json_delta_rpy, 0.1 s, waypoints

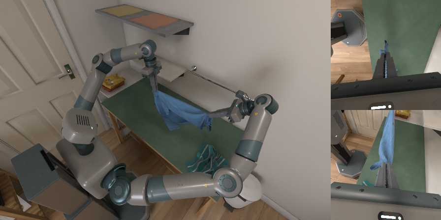R 604 -341 403, -9 71 -70, 99 13 0, 3. L 554 33 401, 2 -13 -99, 99 14 0, 5. Base. Camera 43 -498 995, 52 45 -73, 67 -75 2

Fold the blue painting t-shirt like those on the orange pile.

{"right": {"position": {"x": -0.2, "y": 5.1, "z": 2.1}, "rotation": {"roll": -0.4, "pitch": -0.3, "yaw": 0.5}, "grip": 0.01}, "left": {"position": {"x": -0.2, "y": 5.1, "z": 0.2}, "rotation": {"roll": -0.2, "pitch": -0.1, "yaw": 0.0}, "grip": 0.05}, "base": {"forward": -0.2, "left": 1.9, "turn_left": 0.0}}
